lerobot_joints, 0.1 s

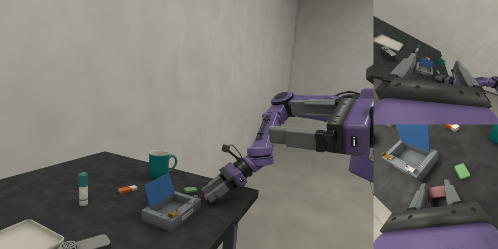R joints 99 80 49 131 -6 56 76, 504 -297 25, 79 1 -61, 1 -100 0, 43. L joints 139 70 47 141 -10 18 128, 467 65 326, 64 -76 -7, -69 -62 37, 94. Torso joints 745. Camera 720 495 391, -16 -97 -17, -99 16 5
{"right_j1.pos": 99.0, "right_j2.pos": 80.2, "right_j3.pos": 49.3, "right_j4.pos": 130.9, "right_j5.pos": -5.8, "right_j6.pos": 55.5, "right_j7.pos": 75.6, "right_grip.pos": 45, "left_j1.pos": 139.0, "left_j2.pos": 69.7, "left_j3.pos": 47.1, "left_j4.pos": 141.3, "left_j5.pos": -10.4, "left_j6.pos": 17.8, "left_j7.pos": 128.0, "left_grip.pos": 100, "t1.pos": 744.9}

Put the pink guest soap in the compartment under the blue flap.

{"right_j1.pos": 101.7, "right_j2.pos": 82.3, "right_j3.pos": 50.1, "right_j4.pos": 133.0, "right_j5.pos": -1.8, "right_j6.pos": 56.5, "right_j7.pos": 71.1, "right_grip.pos": 35, "left_j1.pos": 139.0, "left_j2.pos": 69.7, "left_j3.pos": 47.1, "left_j4.pos": 141.3, "left_j5.pos": -10.4, "left_j6.pos": 17.7, "left_j7.pos": 128.0, "left_grip.pos": 100, "t1.pos": 744.9}
